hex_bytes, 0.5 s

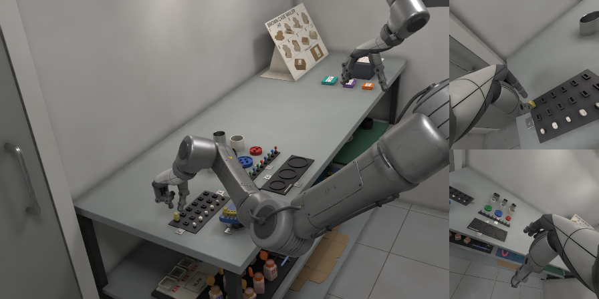R 358 535 1306, 0 100 0, -72 0 70, 104, tips 9 -10 133, 25 112 135, 7 113 135, -11 113 131. L -201 783 1114, 0 100 0, 87 0 -50, 6, tips 16 -35 134, 17 -66 136, 7 -47 81, -11 -43 72. Base. Camera 843, -4 48 88, 100 8 0

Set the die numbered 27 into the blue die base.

8008008008008008000008008008008008008008008008008008008007F67F08A27FF7F9850F1C800800800800800800800800800800800800800800800
